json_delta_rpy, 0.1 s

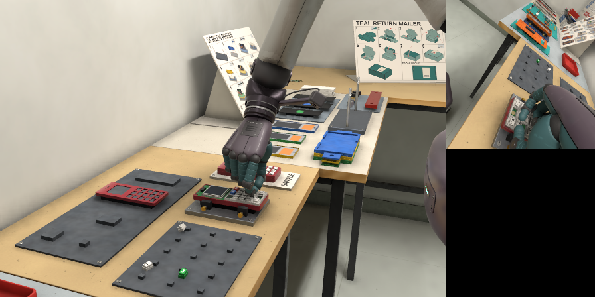R 438 -84 29, 0 0 -100, 6 100 0, 2, tips 18 34 107, 19 56 108, 6 45 63, -10 42 56, -22 42 51. Base. Camera 195 695 385, 35 -88 -31, -93 -37 1

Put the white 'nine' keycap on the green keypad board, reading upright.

{"arm": {"grip": 0.00, "thumb": {"thumb_x": -0.6, "thumb_y": -2.3, "thumb_z": 1.3}, "index": {"index_x": -0.4, "index_y": 2.0, "index_z": 1.1}}}
